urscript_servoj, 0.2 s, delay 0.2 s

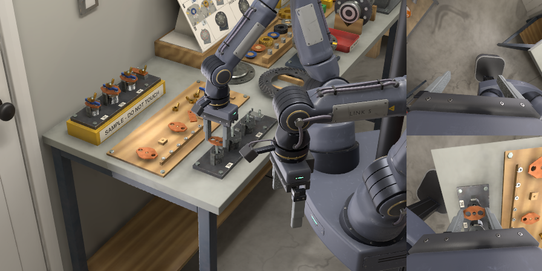R joints -2 15 -8 122 -27 44 -31, 359 -258 90, 0 0 -100, 70 -71 0, 49. L joints 1 -5 5 99 -20 87 6, 343 285 309, 0 0 -100, 0 -100 0, 110. Torso joints 520. Base. Camera 718 1267 1210, -17 -80 -58, -98 21 -1
servoj([-0.0333, 0.2614, -0.1320, 2.1365, -0.4638, 0.7636, -0.5330]) # right
rq_move(142) # right
servoj([0.0172, -0.0848, 0.0956, 1.7331, -0.3407, 1.5253, 0.0994]) # left
rq_move(0) # left
set_torso([0.520])
set_base([0.000, 0.000, 0.0000])

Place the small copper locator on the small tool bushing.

servoj([-0.0305, 0.2748, -0.1352, 2.1407, -0.4694, 0.7454, -0.5290]) # right
rq_move(165) # right
set_base([0.000, 0.000, 0.0002])
